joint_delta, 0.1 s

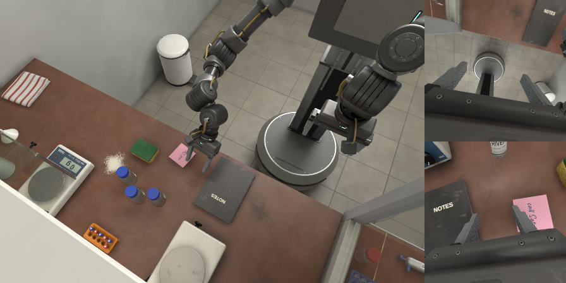R joints 36 30 -25 84 -59 -60 87, 664 -333 50, 57 -6 -82, -10 -99 0, 67. L joints 138 -9 -139 90 -31 47 -167, 527 14 340, 0 0 -100, 0 -100 0, 110. Torso joints 869. Camera 919 -80 952, -36 -25 -90, -50 87 -4

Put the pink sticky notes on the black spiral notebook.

R498502504504494498505539 L500501499500500500499500
